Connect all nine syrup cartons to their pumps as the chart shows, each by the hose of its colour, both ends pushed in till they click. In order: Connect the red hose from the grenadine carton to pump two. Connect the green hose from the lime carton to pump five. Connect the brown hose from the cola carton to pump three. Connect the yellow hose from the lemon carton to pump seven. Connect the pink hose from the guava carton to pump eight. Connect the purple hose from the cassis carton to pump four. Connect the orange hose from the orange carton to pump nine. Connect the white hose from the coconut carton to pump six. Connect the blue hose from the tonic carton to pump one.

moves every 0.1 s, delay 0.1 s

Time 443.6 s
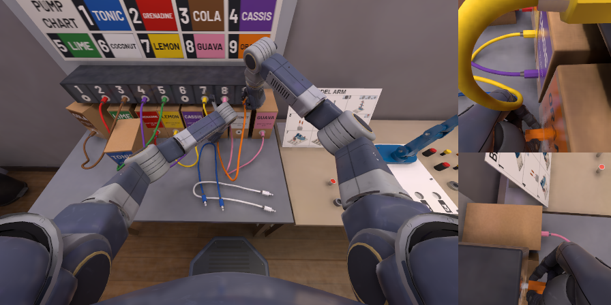C555 R516607387451568555569568477002t511536622i515562627m507545563r490543556l478542551e571579315 L484652383527578557586454522001t506463622i515439627m506454563r490456555l478458550e441602307 E500555

R499501492506497500500t500497500i500502499
R500502487508495500500t500496500i500502499
R502502484509494500500t501494501i499504499m500500502r500499502l500499501
R503502485509495500500t503496501i500503499m500501504r500499504l501498505
R502502488509496500500t503497501i500501499m500499506l500499504
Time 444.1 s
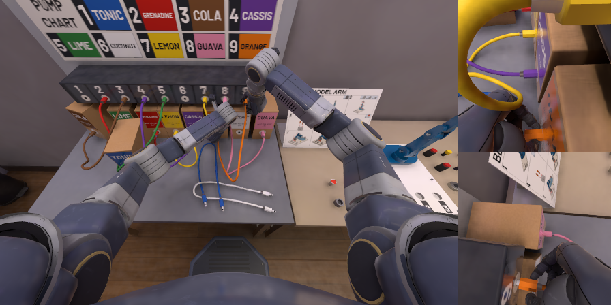C555 R516607382447561559571570491010t511531623i515566626m507545564r490542557l478542551e579583310 L485652383528578557586453522001t505463622i515439627m506454563r490456555l478458550e441602306 E500555

R501501493505497500500i500499500m499499503r500499506l501498504
Rt501499501i500498500m499498505r500499505l500499504
Rt501500501m500499505r500499505l501499504
Rm500500505r500500502l500500502
Rt501500500r500500501l500500502
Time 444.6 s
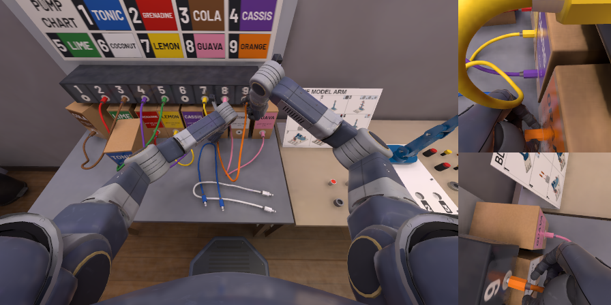C555 R517607379445556562571570499012t514528624i515567626m506543571r490540565l478539558e583586307 L485652383527578557586453522001t505463622i515439627m506454563r490456555l478458550e441602306 E500555

Rl500500501
R501501502
hold
hold
hold
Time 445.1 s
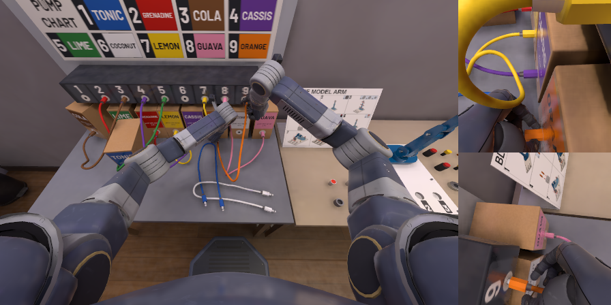C555 R517607379445556562571570499012t515528624i515567626m506543574r490540566l478539560e583586307 L485652383527578557586453522001t505463622i515439627m506454563r490456555l478458550e441602306 E500555

hold
hold
R500500500t500503500i500496500
R499500499t500505500i500495500
Rt500505500i500494500
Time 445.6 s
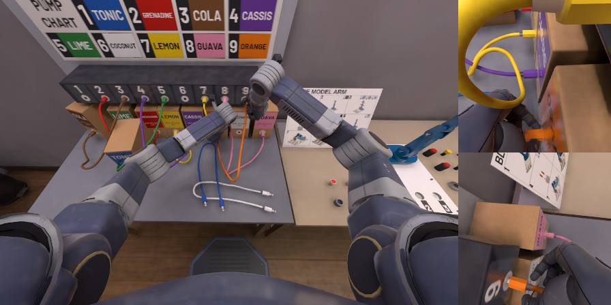C555 R517607379445556562571571499010t515529624i515565626m506543574r490540566l478539560e583586307 L485652383527578557586453522001t505463622i515439627m506454563r490456555l478458550e441602306 E500555

R500500500t500505500i501494500
Rt500504500i501494500
Rt500504500i501494500
Rt500505500i500499500
Rt500505499i501492498
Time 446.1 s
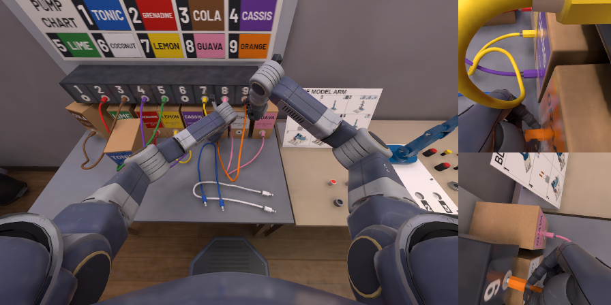C555 R517607379445556562571570499000t515535625i516558626m506543574r490540566l478539560e583586307 L485652383527578557586453522001t505463622i515439627m506454563r490456555l478458550e441602306 E500555

R500500503t502518493i504479492m500500498r500500498l501501498
R501500506t503529487i506468485m500500497r500500497
R501498509500501501500t504532484i504465481m500500497r500500497l501500497
R500497513499502501500m500500497r500500497l500500498
R499498513498503500500m500500497r500500497l500500498
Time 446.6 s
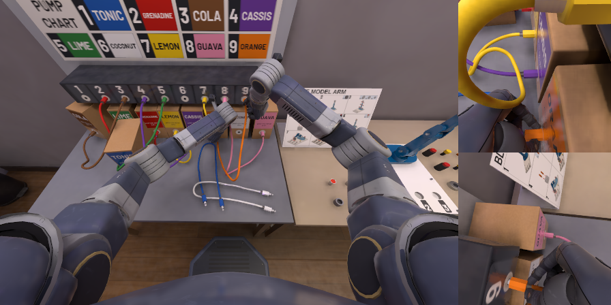C555 R517607380445557561570571498000t514538624i516557626m506544571r490540563l479539557e583586308 L484652383527578557586453522001t505463622i515439627m506454563r490456555l478458550e441602307 E500555

R500498514m500500497r500500497l500500498
R500499511500501500500m500500497r500500497l501501498
R500499510
Rm500500497r500501497l500501498
hold
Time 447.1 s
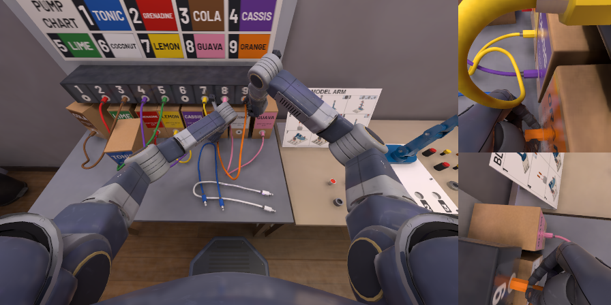C555 R517607382447559561571570494000t513538624i516557626m506544567r490540559l479541554e580585310 L484652384527578557586453522001t505463622i515439627m506454563r490456555l478458550e441602307 E500555

Rt506530485i507466482m500500498 Li508538481l500500501
R500500508t504519491i504477489m500500501r500500501l501499501e502497500 L502500506502501500500t511483494i505527488m500500502r500502502
R500500507503499501500t503498499i501500498m500498504r500499506l500500503 L501500504502502500500t510503501i501504497m500502507r500501503l501502505
R501500504504498500500t502482500i499516499m500500507r500499505l500499503 L499500501503504500500t509517502i500488498m500501507r501504507l501502505
R503498500504498500500t502479501i498518499m500501505l501498504 L498498498503505500500t508519502i499486499r500502508l501502507
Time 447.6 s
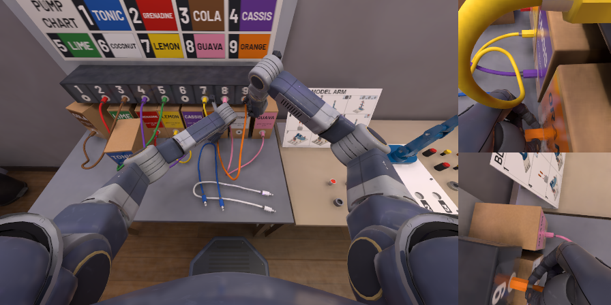C555 R517607381446558561570571496000t514537623i516559625m506543568r490540561l479540554e581584309 L485652383529577558586453520004t510466623i516437626m506456567r490458558l478459553e441603306 E500555

R506495493t501480501i498518500m500501504r500500502l501498503 L496494494502504500500t507520501i500485499m500500502
R510489486501499500500t500493500i499507500r500500502 L495489490502502500500t508517502i500494500m500500502r500499503l501501503
R515484478i500501500m500500502r500500502l500500502 L495485485503503500500t508512501i500499500m500501504e488509491
R518481471501498499500t500502500i501498500r500500502 L497483480504505499500t505507500i499502500r500500501l500500501e488515486
R521481466501493497500m500500501 L500482473505506499500t499497500i500502500e487519481
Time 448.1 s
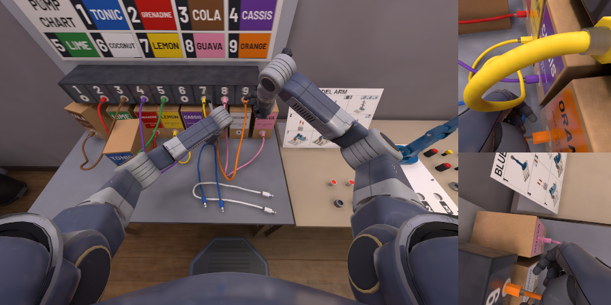C555 R522602374445556562571571499028t515517624i515577625m506544573r491540564l479538559e587585304 L483647377533574559587452511033t518488624i515423625m506456573r490460566l479461559e434606301 E500555

R524483464500487495500 L503480468506508499500t497493500i500501500e489522478
R527487464501478491500i500499500e534496474 L504475464505509499500
R528491465503470488500e537496467 L503470462502509499500t498496500
R528492465505467487500e535500462 L503467461501510499500
R528493465506466487500e532503458 L503466460500510499500
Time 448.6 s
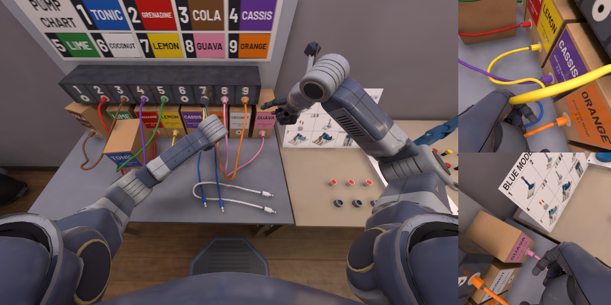C555 R536595355434563541575559530026t515518624i515575625m506544574r491540565l479538559e604584292 L485633359544568558586450493026t515482624i515425625m506457574r490460566l479461560e427615291 E500555

R527493465507465488500e528506454 L501464462499512500500
R526493465508465489500e523509452 L500464464499514500500
R522496468508465489500e516509457 L498464466500515500500
R518500473507465488500 L496462468500517500500e488486508
R513504478504465486500 L496462470500518501500e478470515
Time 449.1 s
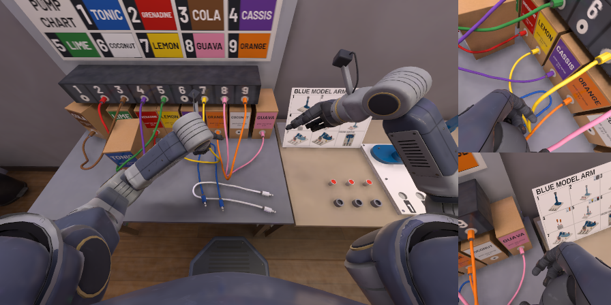C555 R550593336434575506549536580026t515518624i515575625m506544574r491540565l479538559e618587267 L485614339558567546581449472026t515482624i515424625m506457574r490460566l479461560e421614291 E500555

R508509482502466484500 L496464470500519501500e471459517
R505511484502466484500 L501471470500521503500e473458515
R504511484503465484500 L507479470502523504500e478462511
R505511483506466485500 L518491471505527506500e481461509
R505511482508467486500 L527502471507530507500e484459509
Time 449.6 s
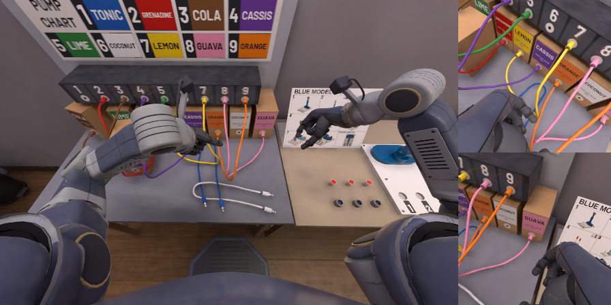C555 R556599325465591477497524597026t515518624i515575625m506544574r491540565l479538559e621586261 L488598322568570524567455441026t515482624i515424625m506457574r490460566l479461560e409595298 E500555

R505510482509466487500 L531508471508531507500e492466508
R505510482510466488500 L531510472510532507500e501482507
R505511481511466490500 L532511472511532505500e507495506
R505511480512466491500 L532512473511531503500e510506504
R505511481513466493500 L531515476511528502500e510513502
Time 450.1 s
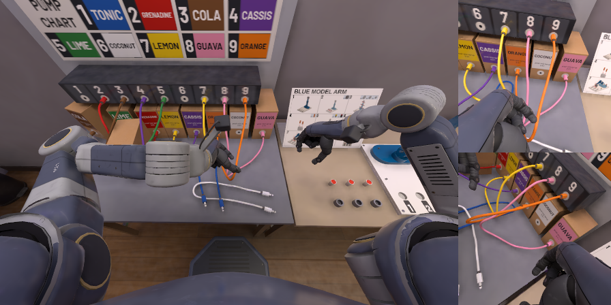C555 R560605316499599484442512581026t515518624i515575625m506544574r491540565l479538559e621590255 L505604306565576498526476406026t515482624i515424625m506457574r490460566l479461560e407581302 E500555

R506512480513466494500 L529520480510524501500e509512501
R507512480514465495500 L526528486508517499500e507515498
R507511480515464497500 L524535493506511498500e506519496
R507511480515464498500 L522538496505509498500e507520494
R508512480514465499500 L521540497504507498500e508520494
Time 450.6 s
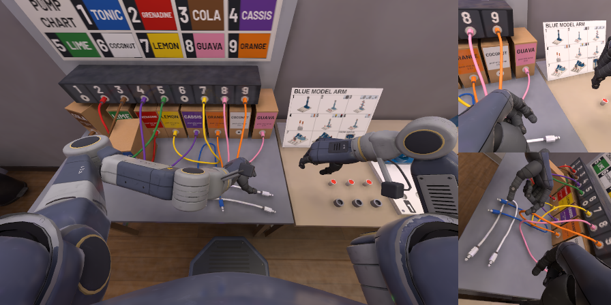C555 R564612307508598516405503531026t515518624i515575625m506544574r491540565l479538559e616601240 L520618299562578488491491401026t515482624i515424625m506457574r490460566l479461560e412589303 E500555

R509512481514464501500 L521541497504507498500e509520494
R510512482514464503500 L521540498504507498500e510519494
R509511484512468503500 L518539502504505498500e508517494
R507509486510474503500 L514538506503504499500
R504505491506484502500 L508535511
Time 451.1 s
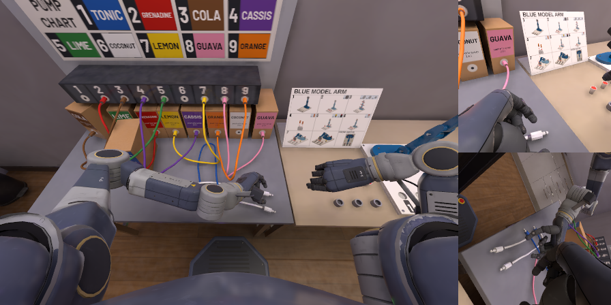C555 R569618298487591539405500469026t515518624i515575625m506544574r491540565l479538559e608611228 L531640298562577486479499402026t515482624i515424625m506457574r490460566l479461560e417599300 E500555

R502502496502492501500 L502531515501501499500
L499523514e498504496
R499500499500500499500 L499514510e500501499
L499506505
hold
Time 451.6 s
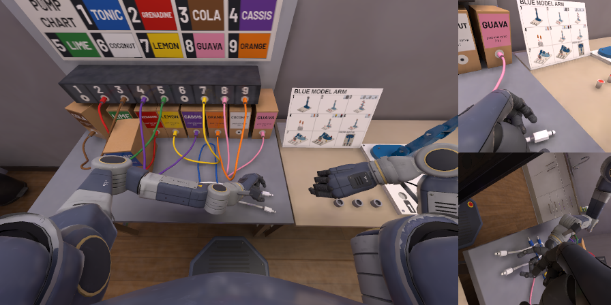C555 R570619297481589541409500458026t515518624i515575625m506544574r491540565l479538559e606612227 L533652305563577485477500403026t515482624i515424625m506457574r490460566l479461560e417603297 E500555

hold
hold
hold
R499499499
R498498498 L499499500
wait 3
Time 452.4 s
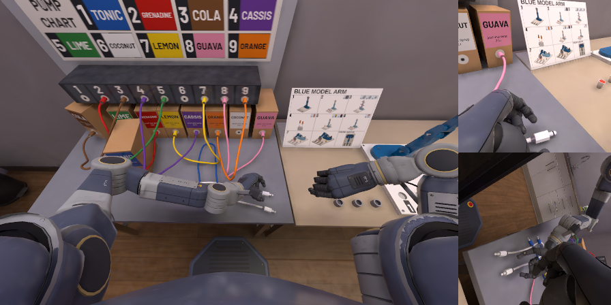C555 R569619297481589541409500459026t515518624i515575625m506544574r491540565l479538559e606612227 L532652305563577485477500403026t515482624i515424625m506457574r490460566l479461560e417603297 E500555

L503506502t500496500i500504500
L507513504
L509517505t500496500i500504500
L508518504t500496500i500504500e510508499
L504517502t500496500i500504500
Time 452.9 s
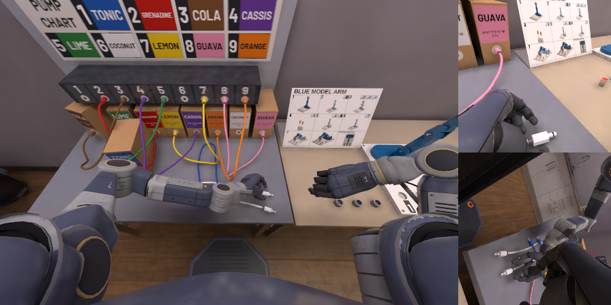C555 R569619297481589541409500459026t515518624i515575625m506544574r491540565l479538559e606612227 L535658307562577485477500403020t515478624i515428625m506457574r490460566l479461560e420606297 E500555

L500514500t500496500i500504500
L499508499t500496500i500504500
L499503499t500496500i500504500
Lt500496500i500504500
L499501500t499495500i500504500
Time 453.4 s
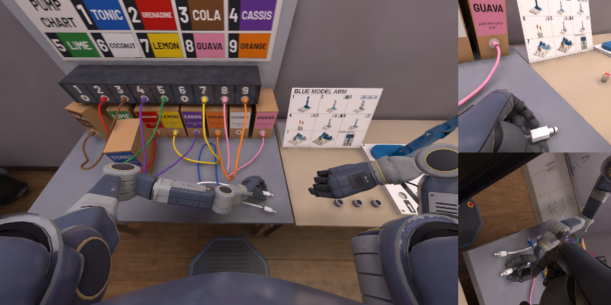C555 R569619297481589541409500459026t515518624i515575625m506544574r491540565l479538559e606612227 L536663308563577485477500403012t516472625i515434625m506457574r490460566l479461560e422609295 E500555

Lt499495500i500505500
Lt499495500i500505500
Lt498495500i500505500
L499500499t499493498i501507498l500500499
L499493499t500481493i503519493m500500497r500500497l500500498
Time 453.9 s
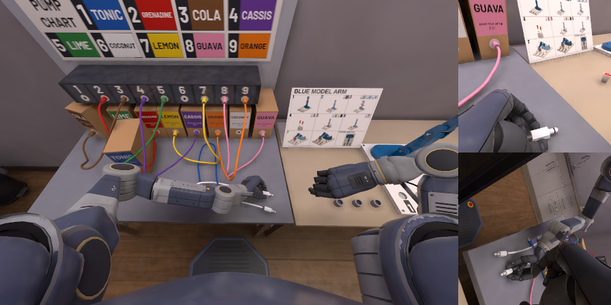C555 R569619297481589541409500459026t515518624i515575625m506544574r491540565l479538559e606612227 L536663308563576485477500403005t516468625i516438626m506457574r490460566l478461560e422609295 E500555

L499483499499499500500t502470486i505529486l501500497
L498471497498498499500t502475489i504524489m500500497r500500497e498485511
L497462494496497499500t501484495i502516494m500500497r500500497l501499497
L495455491493496498500t502487495i501515494m500500497r500500497
L494451488491495497500t503483494i500518493m500500497r500500497l500500498e495483509
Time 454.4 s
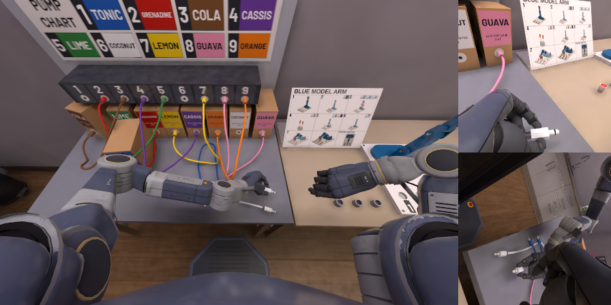C555 R569619296481589541409500459026t515518624i515575625m506544574r491540565l479538559e606612227 L535649306564575484481496402003t514466624i517439626m506457570r490460562l479460556e421604299 E500555

L494450488491495496500t504479492i503521491m500500497r500500497l500500498e496482509
L495450488491495496500t505475490i504523490m500500497l500500498e498484508
L494450489491494496500t505472488i505526488m500500497r500499497l500499498e500486508
L494449488491495496500t505469486i506529486m500500497l500499498e502486508
L494449488491495495500t505468485i506530485m500499498e503486509
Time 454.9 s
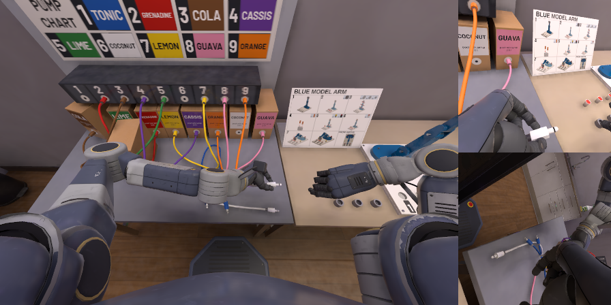C555 R569619296481589541409500459026t515518624i515575625m506544574r491540565l479538559e606612227 L532619300572566479491479403003t516466624i516440625m506456565r490459557l478459552e419594304 E500555

L494450488491495495500m500499498r500499499l500499499e505485509
L494450488492495495500m500499499e508484510
L495450489492496494500e510483509
L497451493492497492500r499498499e505487507
L498452497493498490500e501490504
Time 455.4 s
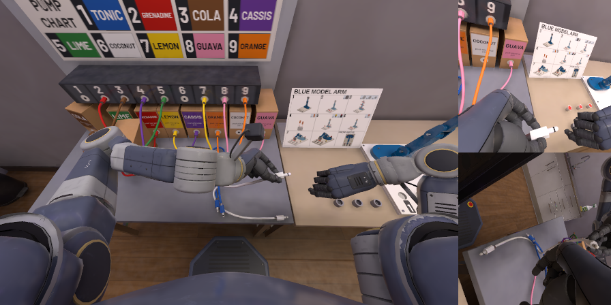C555 R569619296481589541409500459026t515518624i515575625m506544574r491540565l479538559e606612227 L530594294579556476496466406003t516466624i516440625m506455563r490458556l478458551e422587308 E500555

L499453501494500488500e497494501
L500453504494501487500e496497500
L500453505495501487500e498498500
L500455504495501487500e500498500
L500461503496501489500
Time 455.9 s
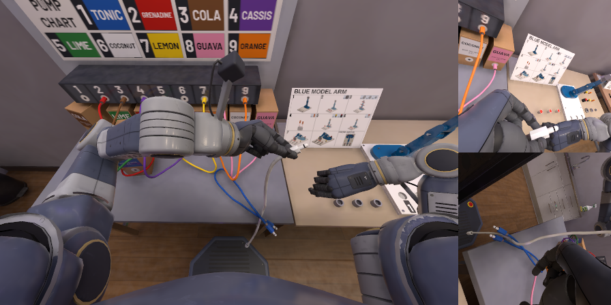C555 R569619296481589541409500459026t515518624i515575625m506544574r491540565l479538559e606612226 L531565296590531470486457411003t516466624i516440625m506455563r489457556l478458551e422583310 E500555

L500469502497501491500
L500482500498501494500
hold
hold
hold
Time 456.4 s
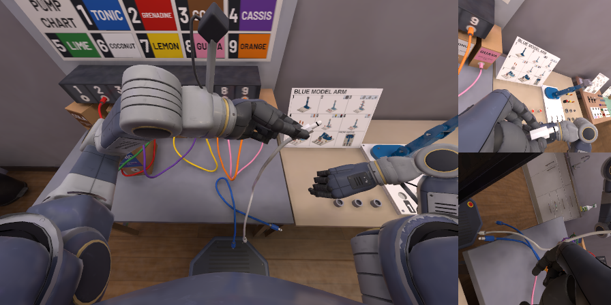C555 R569619296481589541409500459026t515518624i515575625m506544574r491540565l479538559e606612226 L531557297592522468481455413003t516466624i516440625m506455563r489457556l478458551e423582310 E500555

hold
hold
L498500499
hold
hold
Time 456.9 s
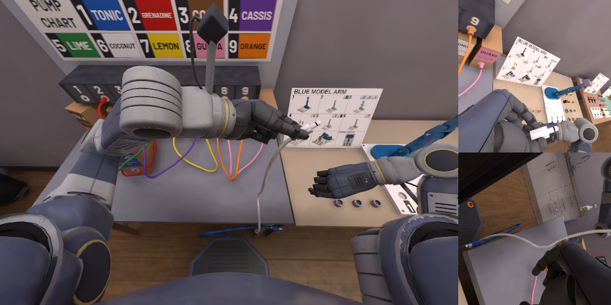C555 R569619296481589541409500459026t515518624i515575625m506544574r491540565l479538559e606612226 L531557297592522468481455413003t516466624i516440625m506455563r489457556l478458551e423583310 E500555

L499500498
hold
hold
hold
hold
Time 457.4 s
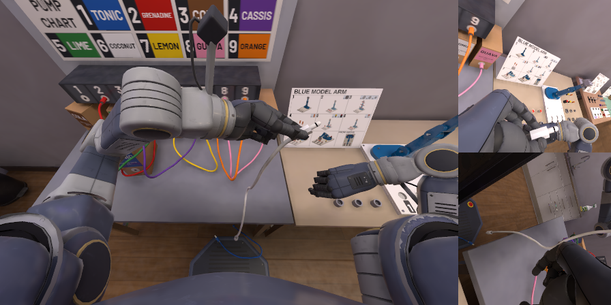C555 R569619296481589541409500459026t515518624i515575625m506544574r491540565l479538559e606612226 L531557296592522468481455413003t516466624i516440625m506455563r489457556l478458551e423583310 E500555

hold
hold
hold
hold
hold
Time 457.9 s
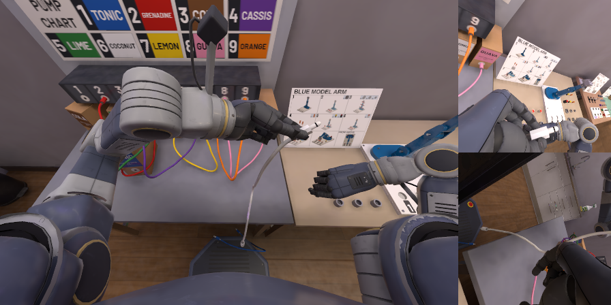C555 R569619296481589541409500459026t515518624i515575625m506544574r491540565l479538559e606612226 L531557296592522468481455413003t516466624i516440625m506455563r489457556l478458551e423583310 E500555

hold
hold
hold
hold
hold
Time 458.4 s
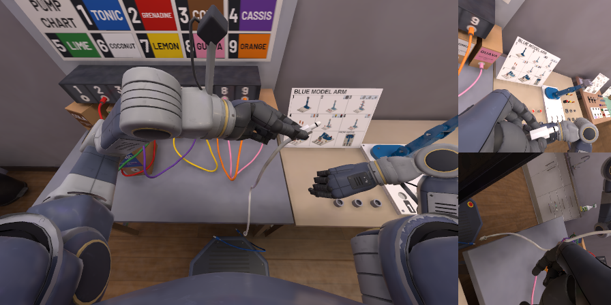C555 R569619296481589541409500459026t515518624i515575625m506544574r491540565l479538559e606612226 L531557296592522468481455413003t516466624i516440625m506455563r489457556l478458551e423583310 E500555

hold
hold
hold
hold
hold
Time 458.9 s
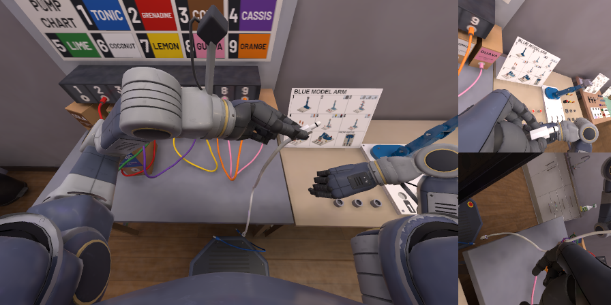C555 R569619296481589541409500459026t515518624i515575625m506544574r491540565l479538559e606612226 L531557296592522468481455413003t516466624i516440625m506455563r489457556l478458551e423583310 E500555

hold
hold
Lt506469486
hold
hold
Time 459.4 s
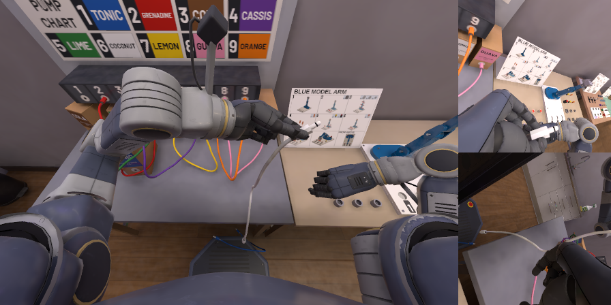C555 R569619296481589541409500459026t515518624i515575625m506544574r491540565l479538559e606612226 L531557296592522468481455413003t518466624i516440625m506455563r489457556l478458551e423583310 E500555

hold
hold
Lt501469486
hold
hold
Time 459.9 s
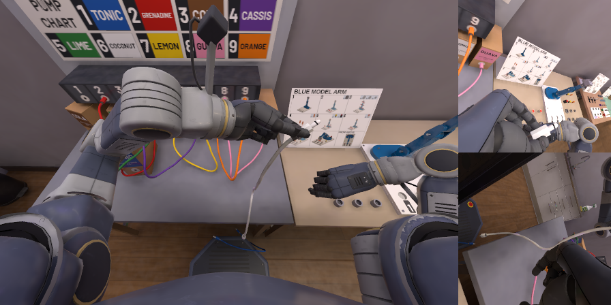C555 R569619296481589541409500459026t515518624i515575625m506544574r491540565l479538559e606612226 L531557296592522468481455413003t519466624i516440625m506455563r489457556l478458551e423583310 E500555

hold
hold
hold
hold
hold
